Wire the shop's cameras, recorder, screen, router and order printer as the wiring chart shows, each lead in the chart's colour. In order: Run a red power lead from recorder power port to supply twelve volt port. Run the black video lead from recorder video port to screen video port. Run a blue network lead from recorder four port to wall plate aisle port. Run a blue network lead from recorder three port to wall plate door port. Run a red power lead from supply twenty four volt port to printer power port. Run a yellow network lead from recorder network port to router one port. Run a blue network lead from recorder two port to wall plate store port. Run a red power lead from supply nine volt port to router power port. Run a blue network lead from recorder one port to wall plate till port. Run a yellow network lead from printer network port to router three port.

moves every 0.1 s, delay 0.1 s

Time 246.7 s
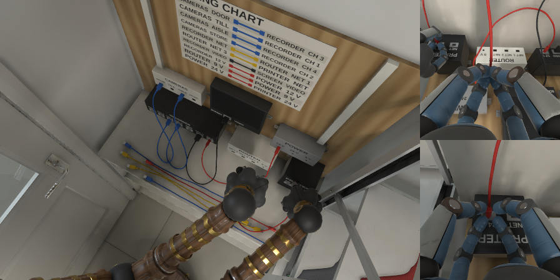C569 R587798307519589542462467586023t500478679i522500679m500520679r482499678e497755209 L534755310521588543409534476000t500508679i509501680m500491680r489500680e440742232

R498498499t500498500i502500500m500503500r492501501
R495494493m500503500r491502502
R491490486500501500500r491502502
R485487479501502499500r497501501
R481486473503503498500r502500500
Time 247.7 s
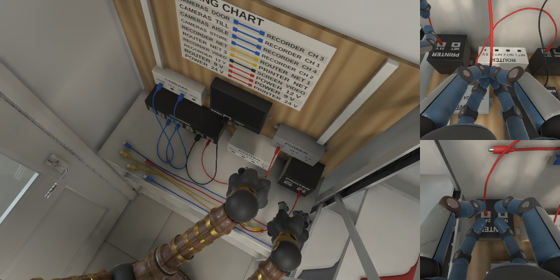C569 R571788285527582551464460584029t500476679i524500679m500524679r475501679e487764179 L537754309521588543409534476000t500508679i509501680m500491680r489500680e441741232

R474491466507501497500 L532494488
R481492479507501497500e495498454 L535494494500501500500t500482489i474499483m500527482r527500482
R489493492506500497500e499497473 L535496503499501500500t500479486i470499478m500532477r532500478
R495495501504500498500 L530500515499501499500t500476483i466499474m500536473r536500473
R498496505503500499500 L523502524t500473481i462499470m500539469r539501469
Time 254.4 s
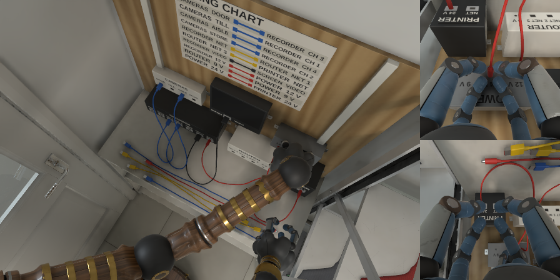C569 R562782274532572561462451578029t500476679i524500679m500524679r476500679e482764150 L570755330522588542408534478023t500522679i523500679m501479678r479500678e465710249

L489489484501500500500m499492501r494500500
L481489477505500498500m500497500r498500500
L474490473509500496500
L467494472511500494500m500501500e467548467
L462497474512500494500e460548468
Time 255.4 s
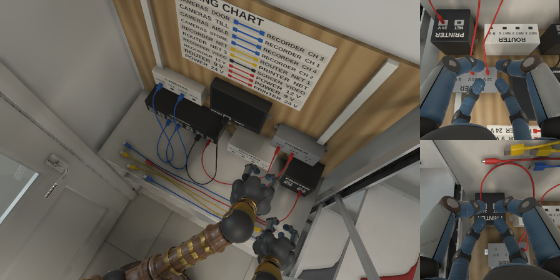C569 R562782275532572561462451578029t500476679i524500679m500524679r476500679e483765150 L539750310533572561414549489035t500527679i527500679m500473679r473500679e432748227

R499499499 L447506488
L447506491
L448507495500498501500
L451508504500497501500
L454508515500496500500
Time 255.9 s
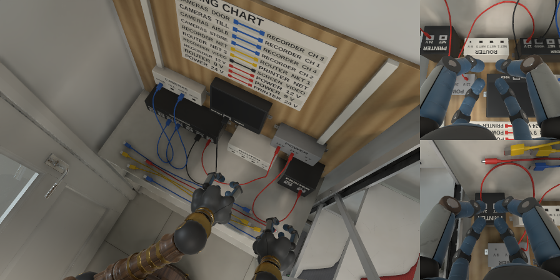C569 R562782274532572561462451578029t500476679i524500679m500524679r476500679e483765150 L510753304533572562414549489035t500527679i527500679m500473679r473500679e407760225

L456508522500494500500
L455509524499493501500
L454509523499491501500
Rt500499500i501500500m500501500r499500500 L453509522500490500500
R497499500500503500500t500498500i503500500m500503500r497500500 L452509520501488500500
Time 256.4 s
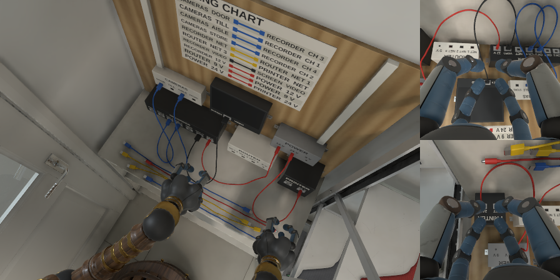C569 R562783275532573561462451578029t500476679i524500679m500524679r476500679e483765150 L485758315526572564415549479035t500527679i527500679m500473679r473500679e391764227

R495499500500506499500t500498500 L452510519500486500500
R493499501500509499500 L457510514500483500500
R492499501500512500500 L463510508500482501500
R490500501500515500500 L469509502500481501500
R488500500500516500500 L475508498500481500500
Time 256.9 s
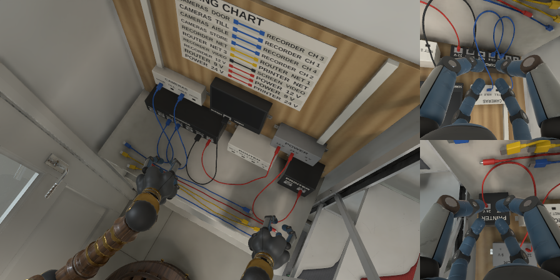C569 R560782275540572556473451583034t500473679i527500679m500527679r473500679e482764150 L460764324507572569425549456035t500527679i527500679m500473679r473500679e380765226

R487499498500517499500 L477507494500481501500
R487499498500517499500 L477507492500481501500
R488500498500517500500 L480507497500481501500
R488500499500517500500 L484508504500482501500
R488500501499518500500 L486508508500482500500
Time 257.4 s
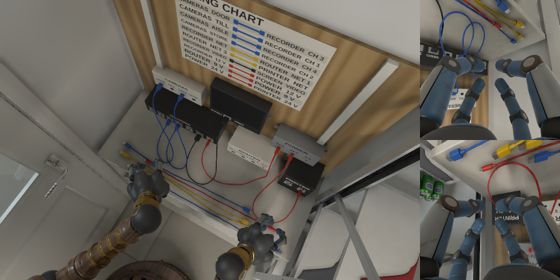C569 R554783274556572541500450587034t500473679i527500679m500527679r473500679e481765152 L446768322482572567445549433035t500527679i527500679m500473679r473500679e380765226

R488500501499518500500 L485507508500481500500
R489499501499517500500 L486507508500481500500
R489500500499517500500 L486508508500482500500
R489502501500517500500 L486510509500482500500e523496504
R489505503500517500500 L486512509500481500500
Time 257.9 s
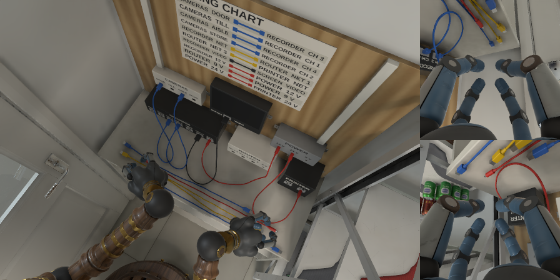C569 R548783273567572520529451582034t500473679i527500679m500527679r473500679e481765163 L438773326460572557472549418035t500527679i527500679m500473679r473500679e390764229

R491509504499518500500 L487516510500482500500
R493512506499518500500 L486520512500482500500
R493515508499517500500 L487525513500482500500
R494518510500517500500 L488528514500482500500
R495518510500516500500 L488528514500483500500
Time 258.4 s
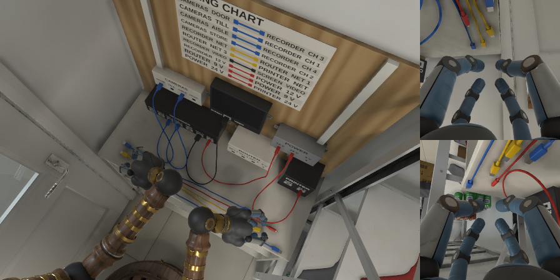C569 R544789275570571496554451568034t500473679i527500679m500527679r473500679e480765178 L430784332442572539503549413035t500527679i527500679m500473679r473500679e401761232

R495517509500514500500 L490526512500485499500
R496515507500512501500 L492523510500487499500
R497512505500510501500 L493518508500490499500
R498507503500506501500 L495510504500494499500
L498503500
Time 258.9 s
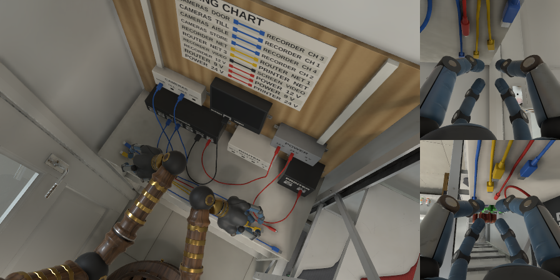C569 R542798280567571478570451552034t500473679i527500679m500527679r473500679e481762192 L425798339433572521527549417035t500527679i527500679m500473679r473500679e411757239

hold
hold
R500500499
hold
hold
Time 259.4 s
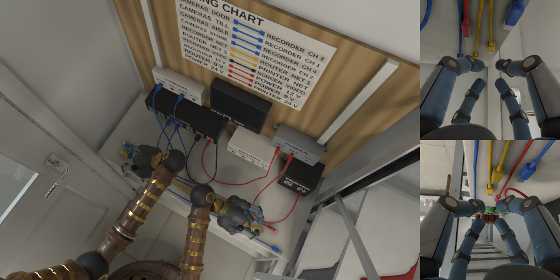C569 R542799280566572477571451551034t500473679i527500679m500527679r473500679e481762193 L424799339434572520529549418035t500527679i527500679m500473679r473500679e411757240

R500500499
hold
L500500499
R500499499
hold
R502501499 L498501499500501500500
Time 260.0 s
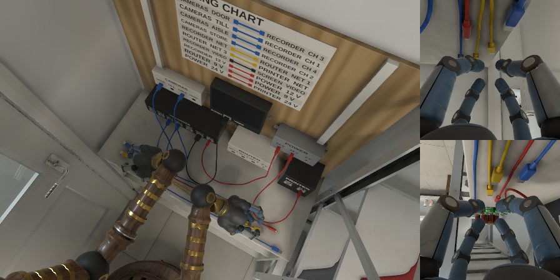C569 R542799280566572477571451551034t500473679i527500679m500527679r473500679e481762193 L424799339434572520529549418035t500527679i527500679m500473679r473500679e411757240

R507506496 L493507500500502500500
R511512494501499500500 L490514500500503500500
R512518494 L490519499501503500500
R509520495 L493519499501503500500
R505516497 L497516499
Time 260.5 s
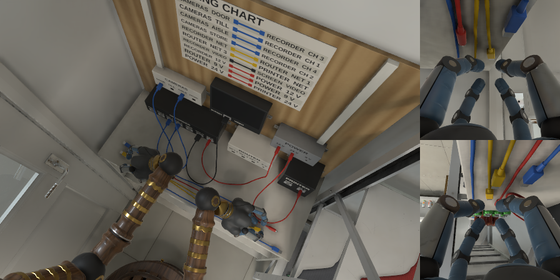C569 R546805278566572478571451551034t500473679i527500679m500527679r473500679e481762191 L421805339434572523525549417035t500527679i527500679m500473679r473500679e407759238

R501511498 L499510500
R499505499 L499504499500500500500
L499501499
Ri500499500
Li501501500
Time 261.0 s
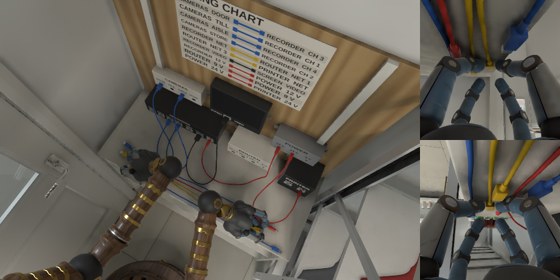C569 R548810278566572478570451551034t500474679i527501679m500527679r473500679e482762190 L420810339434572523524549416034t500527679i526499679m500473679r473500679e405759238

Rt500498500i500498500
hold
Rt500498501
Rt500502501i497499500m500497500r505500500 Lt500496500i497501501m500505500r504500500
R500501500t500508500i491499500m500491500r506500499 L499501499t500495500i491501501m500506500r505500500
R500503500t500504500i496500500m500490500r506500499 L499503499t500494500i495500500m500506500r506500500
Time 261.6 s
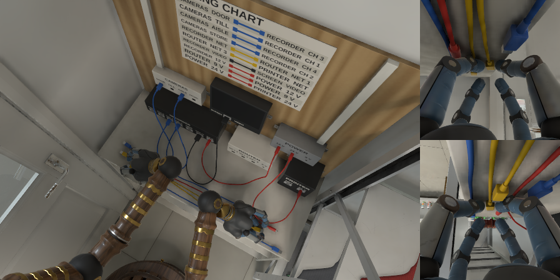C569 R548810278566572478571451551033t500474679i526500679m500527679r474500679e482762190 L420810339434572523524549416033t500526679i526500679m500474679r474500679e405759238

R500503499t500499500i500499500m500495500r506500500 L500503499i497500499m500506499r506500499
R500503499i501499499m500496499 L500503500t500499499i497501498m500503499r503500499
R500504499t500500501i497498499r501500499 L499503500t500496498i490502497m500507497r506500497
R500504499t500504499i492498497m500493496r505500496 L499504500t500493496i485503494m500511494r511500494
R500504499t500507497i487498494m500488493r510500493 Lt500491496i482503492m500514493r513500493
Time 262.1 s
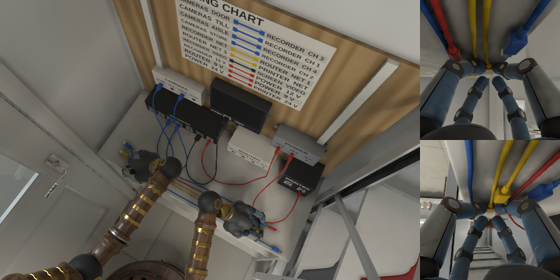C569 R548811278566572479570451551018t500480677i522502678m500518679r482500679e482762191 L420811339434572523524549416018t500519678i520497679m500482678r482500678e406759238

Rt500507496i485497492m500487493r511500493 Lt500492496i484505491m500509495
Ri486495493m500492496r508500496 Lr505499497
Rr505501498 Li485507492
hold
hold
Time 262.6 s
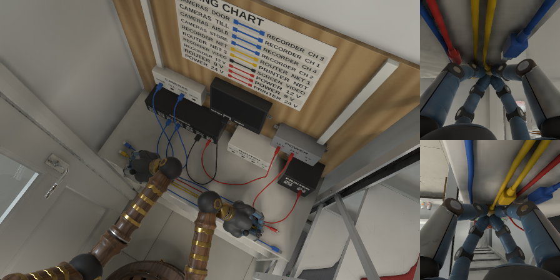C569 R547812278566572479570451551007t500483676i518506677m501509674r489498674e482762190 L421812339434572523524549416006t500516677i517493678m501491674r490502674e406759238

hold
R501500499 L499499500
R500495499 L499495500
R500491499 L499490499t500494497i486507493r504498498
R499488499t500504498i491494495m499498499r501502499 L500488499t500497499i490507496m499499501r499498501
R498487499t500503499i492494496m498499500r500502500 L500488498t500498499i493507497m499497502r497498502
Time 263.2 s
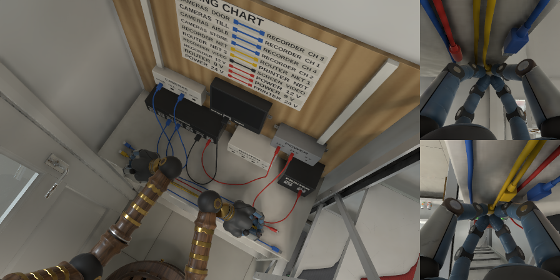C569 R548810278566572479570451551007t500482676i518506677m502508674r489498674e482763190 L421810339434572523524549416006t500517677i517493678m501491674r490502674e405759238

R499488500 L500488498t500498499
R499490500t500502499i495494498m499502501r498502501 L500489499
R499494499t500502499i496495498m499502501r498501501
Rr498501501
Ri496496498 L500499499
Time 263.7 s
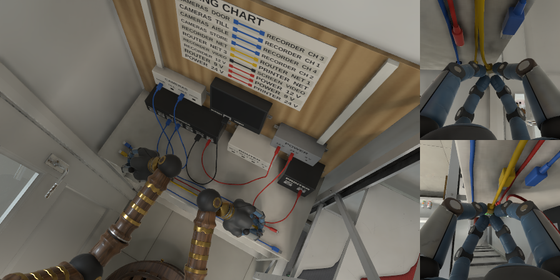C569 R547805278566572478571451551011t500480678i518505678m501511675r487499675e482762191 L421805339435572524524549416012t500519678i517494679m500488676r487501676e406759238

hold
hold
hold
R499498499
hold
hold
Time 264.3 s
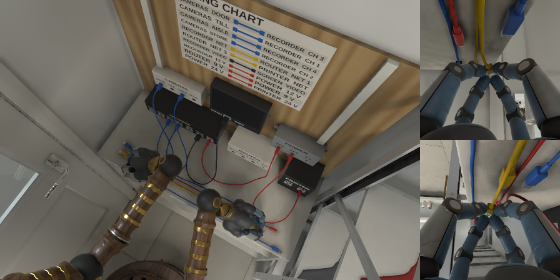C569 R547805278566572478570451551012t500480678i519504678m500511676r486499676e481762191 L421805339434572523524549416012t500519679i517495679m500488676r487500676e406759238

hold
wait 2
R497489497 L499489496
R493478494500499500500 L498478492500502500500
R490469493500498499500 L498469490500506500500
R489464494499496499500t500505498i495497498m500499499r502501499 L499464489500510501500t500495497i492505496m500501499r501500499
